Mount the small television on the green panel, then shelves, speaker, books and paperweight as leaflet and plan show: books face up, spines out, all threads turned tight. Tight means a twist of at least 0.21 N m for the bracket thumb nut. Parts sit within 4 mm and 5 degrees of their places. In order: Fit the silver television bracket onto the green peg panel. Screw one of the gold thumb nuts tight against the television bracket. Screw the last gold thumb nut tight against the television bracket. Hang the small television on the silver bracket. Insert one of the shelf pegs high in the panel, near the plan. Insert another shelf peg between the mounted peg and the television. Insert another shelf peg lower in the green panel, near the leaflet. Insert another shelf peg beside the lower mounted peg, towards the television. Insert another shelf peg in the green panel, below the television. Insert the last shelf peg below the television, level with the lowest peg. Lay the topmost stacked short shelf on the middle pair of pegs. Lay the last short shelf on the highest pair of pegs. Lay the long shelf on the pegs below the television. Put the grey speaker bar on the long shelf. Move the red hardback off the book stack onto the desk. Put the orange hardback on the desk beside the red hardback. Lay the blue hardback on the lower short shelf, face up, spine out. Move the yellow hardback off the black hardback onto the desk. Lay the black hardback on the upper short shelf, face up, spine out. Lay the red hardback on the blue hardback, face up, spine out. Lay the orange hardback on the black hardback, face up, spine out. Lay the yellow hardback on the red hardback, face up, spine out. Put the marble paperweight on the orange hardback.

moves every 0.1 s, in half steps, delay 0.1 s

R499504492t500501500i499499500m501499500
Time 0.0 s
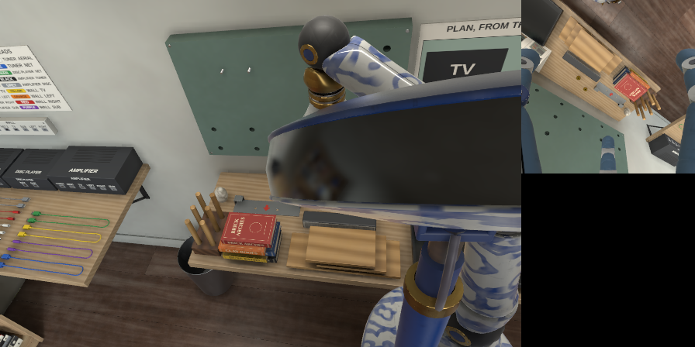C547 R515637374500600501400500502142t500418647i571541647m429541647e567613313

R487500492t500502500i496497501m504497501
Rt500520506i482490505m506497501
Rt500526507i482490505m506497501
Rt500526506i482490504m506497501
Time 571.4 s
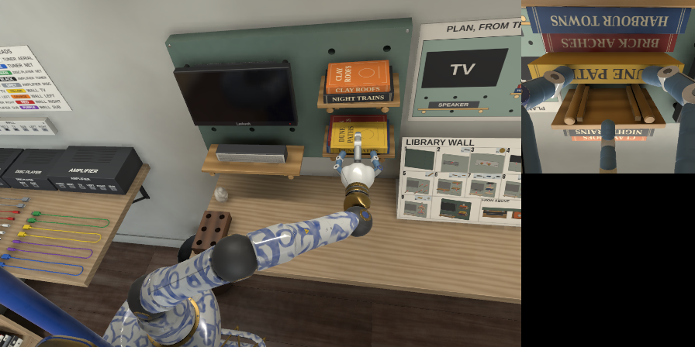C547 R539697442518500598415450515080t500452646i541524647m459524646e461668344

R499500522
R499500522
R500500520
R500500520
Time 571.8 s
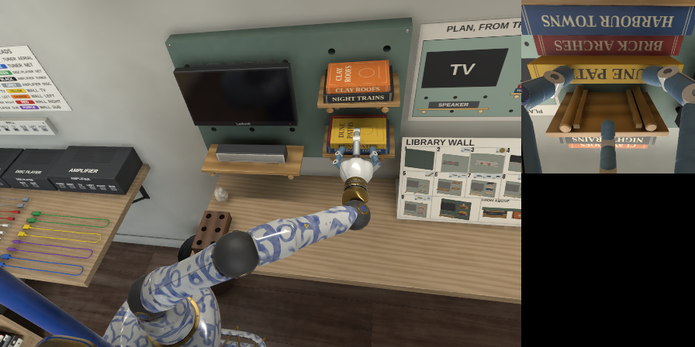C547 R539697446519500598415450516080t500452646i541524647m459524646e461668346

R501500522500502500500
R500500520
R501500511t500501500
hold
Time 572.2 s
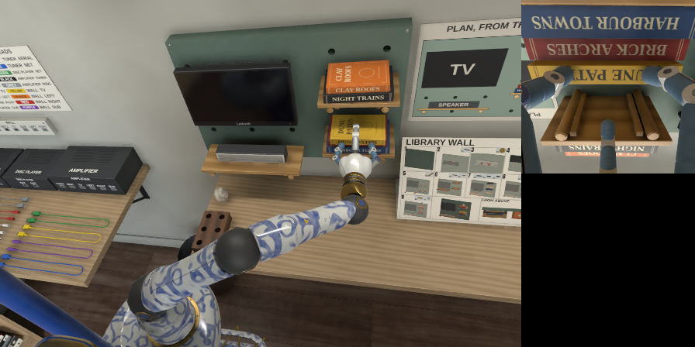C547 R539698450519500598415450517080t500452646i541524647m459524646e462669349

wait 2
R501498506
R501498511i501500500
R501500513
R502500510
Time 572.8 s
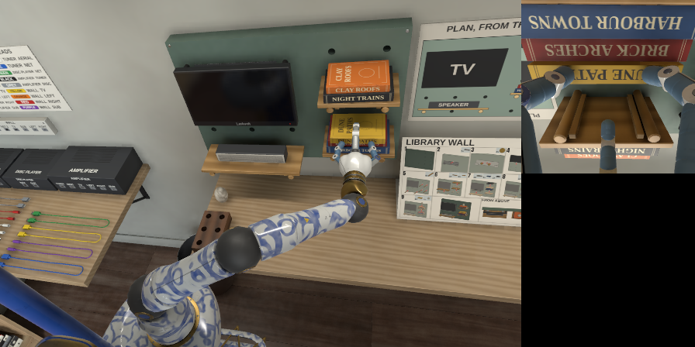C547 R539697451519500598415450517079t500452646i541524647m459524646e462669349

R502500510t500499500
R501500511
R501500513
R501500513
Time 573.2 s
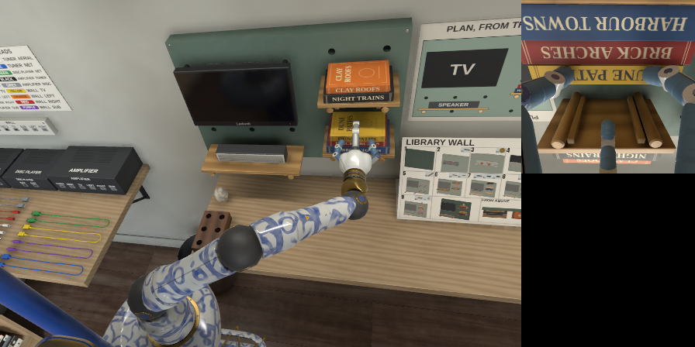C547 R540697454519500598415450517080t500452646i542524647m459524646e463670351

hold
hold
hold
R494500472i500500499
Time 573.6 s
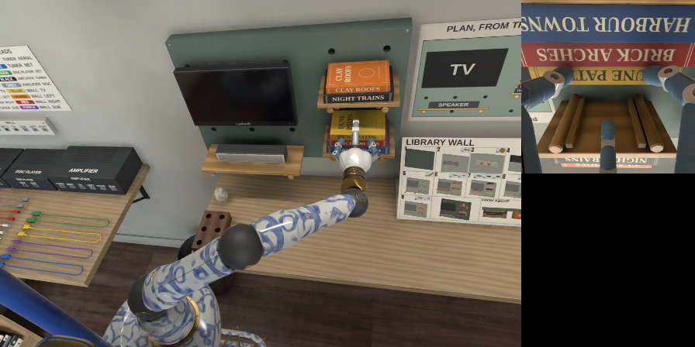C547 R540697455519500598415450517080t500452646i542524647m459524646e463671352

R488504446498500501500i500500499e487482462
R486526442487500501500i499500500e485480467
R487554458476498505500i500500501e485480487
R489568476468498506500e487482506
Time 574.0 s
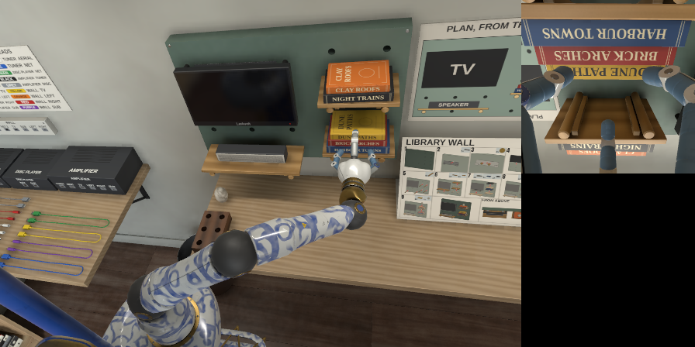C547 R538702445520506598416450520080t500452646i541524646m459524646e461667346

R490568489468500506500
R492558497471500505500
R495544498478500504500
R496524497
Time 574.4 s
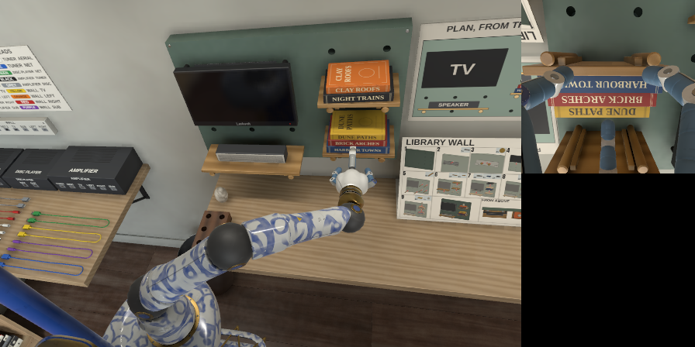C547 R536716443519528594418452530080t500452646i542524647m459524646e459664349

R499508498
hold
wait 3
R498498501
hold
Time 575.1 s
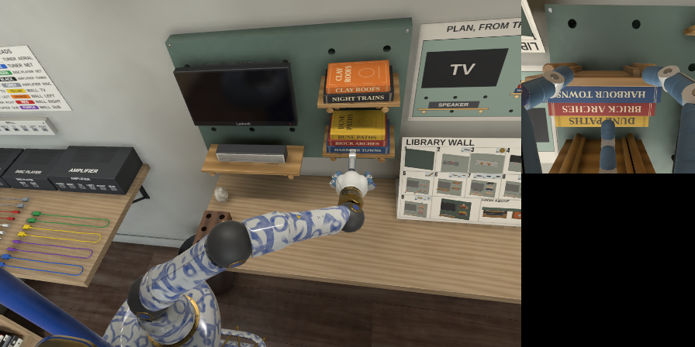C547 R536718443519530593418452532080t500452646i542524647m459524646e458664350

hold
hold
R511510490497514508500t500501500
R522522481495530518500t500508499i490494498m510494499
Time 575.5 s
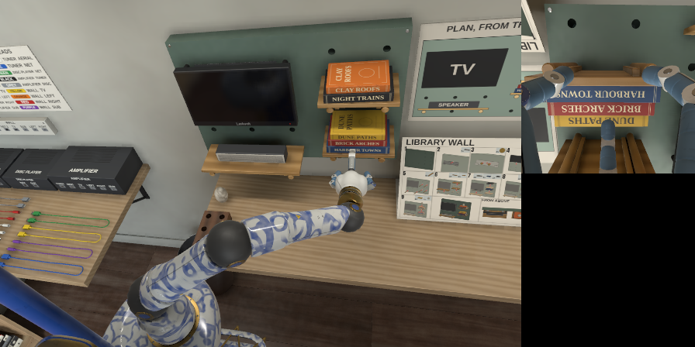C547 R536718443519531593419452533080t500452646i542524647m459524646e458664350

R526536475491542524500t500502500i498499499m502499500
R523550474488550530500t500506500i493496499m507496500
R510566480485554534500t500500501i502501501m498501501
R493580485480554533500e481482526
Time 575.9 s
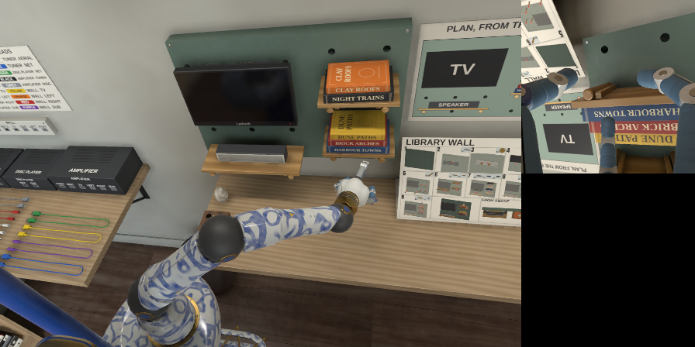C547 R541728437540543581445441559068t500457646i536521646m464521646e455660351

R472586491476552533500e482484533
R453588493475550532500t500499500m499501500e480486542
R434586495471544529500e464480579
R423582496470538525500e448478606
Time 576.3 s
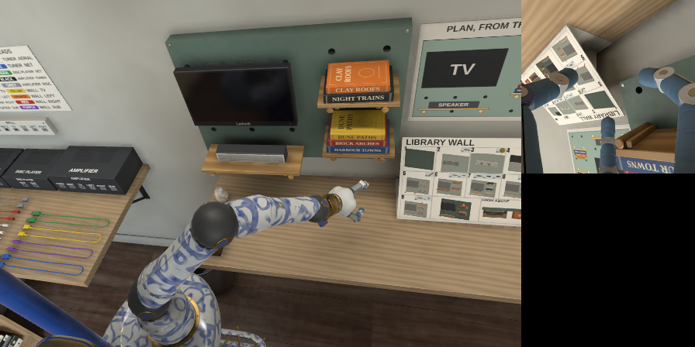C547 R535748434552566555486444581072t500456647i538522647m462522647e452657358

R417570497469536519500e442482604
R410564496468534517500e448492584
R403554495468530513500e452496567
R400544494468526508500
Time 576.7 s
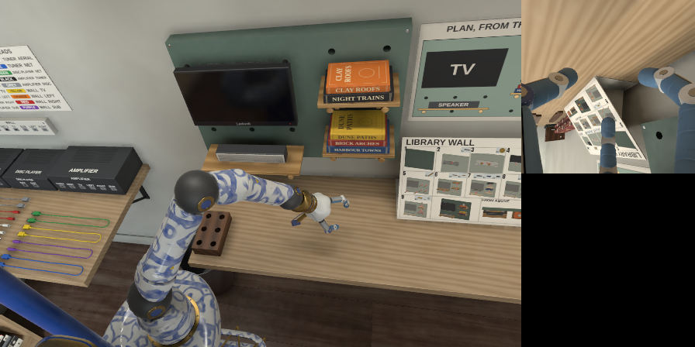C547 R516763433552582525514462592072t500456647i538522647m462522647e440654379

R395532493469524504500
R392524495467522500500
R391516498467518495500
R390508500470516492500
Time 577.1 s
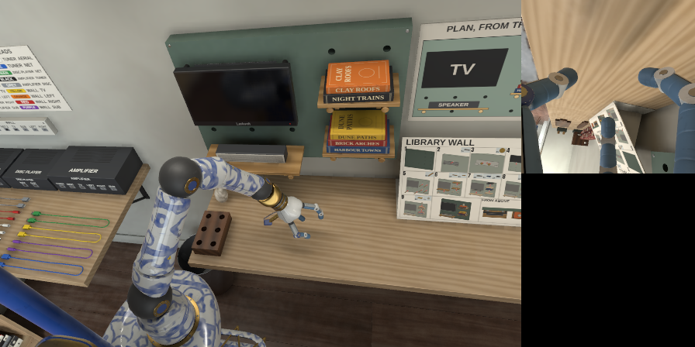C547 R494769430553585498530484594072t500456647i538522647m462522647e429653390

R389498503474512488500e450502539
R389490508477508484500
R392484515483506482500
R391484522487504482500
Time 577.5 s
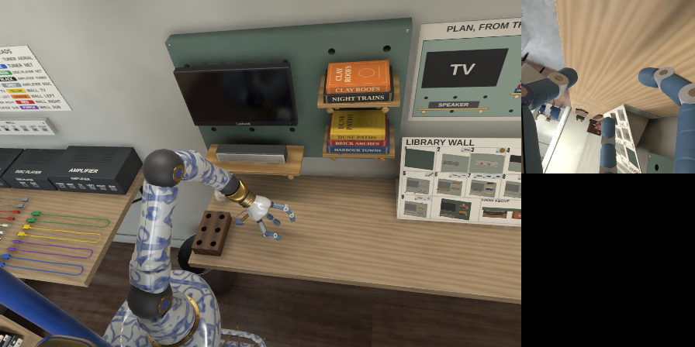C547 R470768431560577479536497593072t500456647i538522647m462522647e418653399

R393484526492502482500
R393486530499500483500
R395490536505498487500
R396496537508496489500
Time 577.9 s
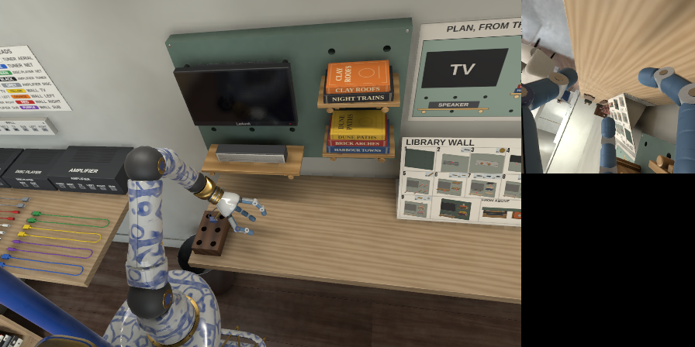C547 R447765436569568477536495593072t500456647i538522647m462522647e404654405

R397500539510496493500e455512517
R400504540514498498500e461514516
R401512539517498503500
R401518537519498507500
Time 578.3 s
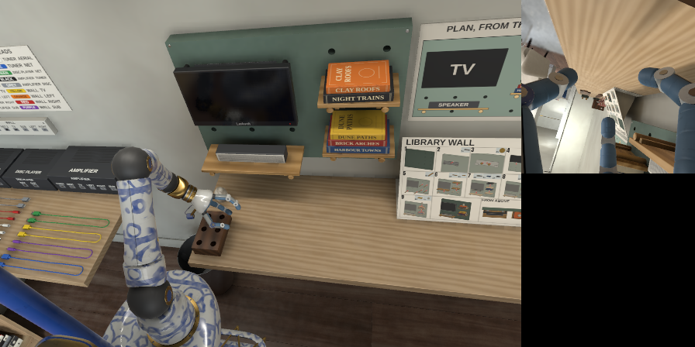C547 R425765445572567485534484593072t500456647i538522647m462522647e394656408

R401520537519500509500
R403520538518500511500
R407522541518500516500
R416524548518500516500
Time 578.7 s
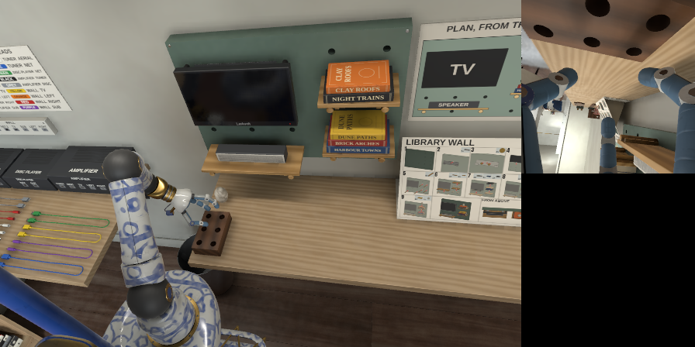C547 R403769453568573494535474590072t500456647i538522647m462522647e385659411

R446520565514500511500
R480516580508500507500e504538533
R505510586
R516508587
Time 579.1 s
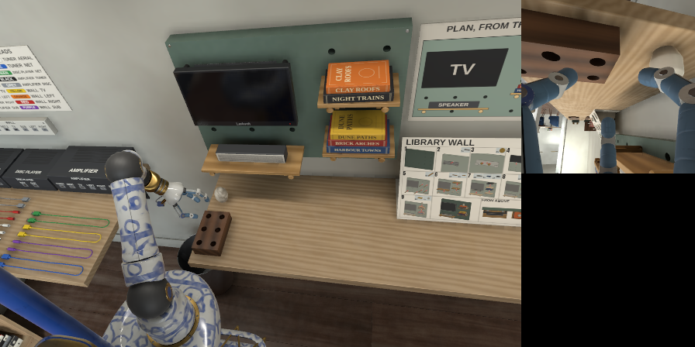C547 R393774468562578500538470587072t500456647i538522647m462522647e382666416

R518506582
R519504573
R517504560
R515502546
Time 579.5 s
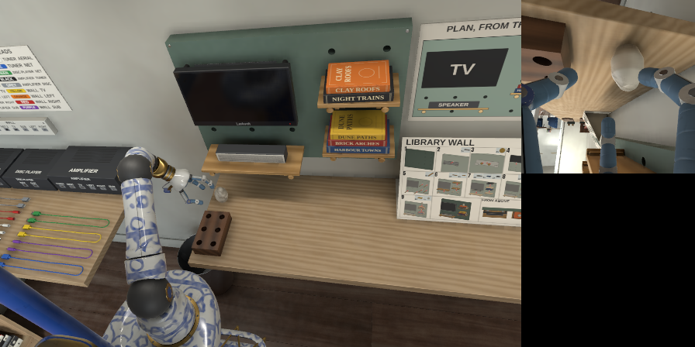C547 R396775485562579500539470587072t500456647i538522647m462522647e383676424

R510500526
hold
hold
hold
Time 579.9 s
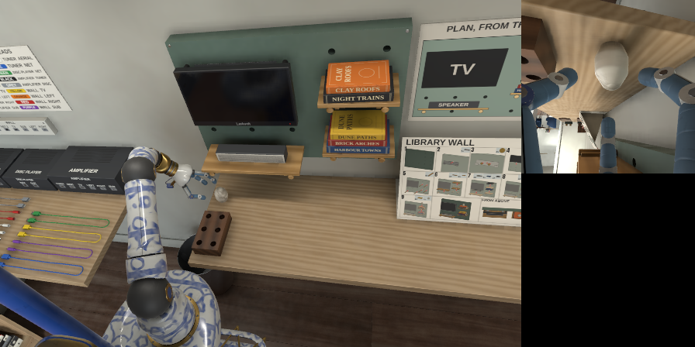C547 R397775489562579500538470587072t500456647i538522647m462522647e383681426

hold
R511518506501500506500
R520534510501500511500
R527542510501500511500
R526540508501500506500
